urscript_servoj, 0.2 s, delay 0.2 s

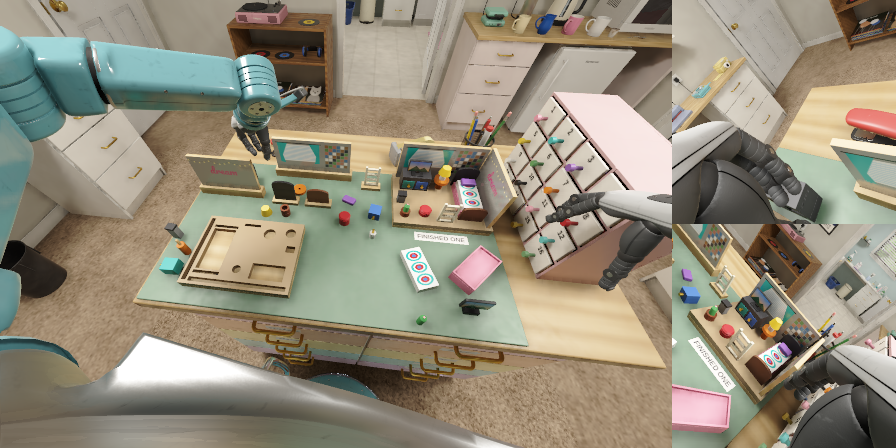R joints 94 85 -84 133 -107 61 -147, 416 -300 197, 0 0 -100, 94 34 0, 96, tips 15 -12 123, 21 106 124, 4 106 125. L joints 107 43 -112 95 61 -88 122, 571 316 143, 9 -4 -100, -43 -90 0, 22, tips 15 -27 125, 24 -64 125, 7 -65 126. Torso joints 317. Base. Head 14 54. Camera 136 18 524, 57 14 -81, 24 -97 0
servoj([1.6476, 1.4824, -1.4662, 2.3250, -1.8638, 1.0607, -2.5595]) # right
rq_move(0) # right
set_thumb([0.015, -0.012, 0.123]) # right
set_index([0.021, 0.106, 0.124]) # right
set_middle([0.004, 0.106, 0.125]) # right
servoj([1.8633, 0.7423, -1.9530, 1.6539, 1.0619, -1.5278, 2.1275]) # left
rq_move(196) # left
set_thumb([0.015, -0.027, 0.125]) # left
set_index([0.024, -0.064, 0.125]) # left
set_middle([0.007, -0.065, 0.126]) # left
set_torso([0.317])
set_base([0.000, 0.000, 0.0000])
set_head([0.2459, 0.9408])

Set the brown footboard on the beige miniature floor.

servoj([1.6507, 1.4827, -1.4635, 2.3263, -1.8608, 1.0642, -2.5595]) # right
servoj([1.8882, 0.7899, -1.9696, 1.8185, 0.9756, -1.3668, 2.0236]) # left
rq_move(246) # left
set_thumb([0.016, -0.036, 0.122]) # left
set_index([0.023, -0.059, 0.124]) # left
set_middle([0.006, -0.059, 0.123]) # left
set_torso([0.316])
